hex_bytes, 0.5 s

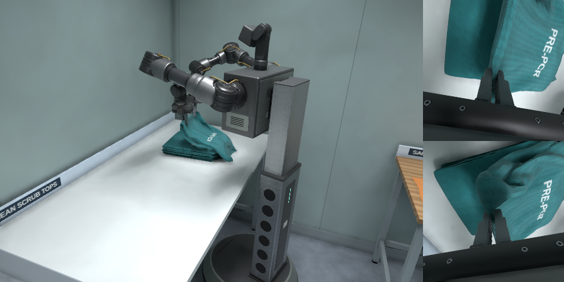R -93 598 1840, 1 97 -22, 96 -8 -28, 7. L -133 599 1705, 14 97 21, 96 -8 -28, 7. Base. Camera 1598, 1 39 92, 100 -3 0

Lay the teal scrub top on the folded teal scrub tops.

8595EF9C37A87F480FF5A7925F49BA7A48057DFF60800800800
